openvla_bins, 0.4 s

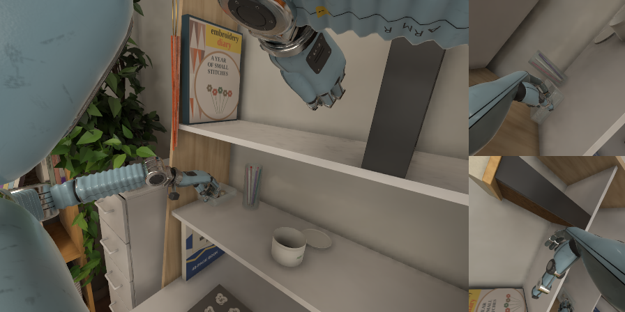R 111 -162 398, -30 -35 89, 83 37 43, 108, tips 16 23 126, 25 155 127, 7 155 127, -11 156 122, -28 156 103. L -103 157 826, 1 86 51, -77 33 -54, 0, tips 19 -83 125, 25 -99 125, 5 -97 123, -11 -109 123, -27 -112 106. Camera 478, 6 -95 -29

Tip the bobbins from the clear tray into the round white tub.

128 128 128 128 128 128 255 128 128 128 128 128 128 128 128 128 128 128 128 128 128 128 154 124 64 120 125 122 0 128 128 128 128 128 128 128 128 128 128 128 128 128 128 128
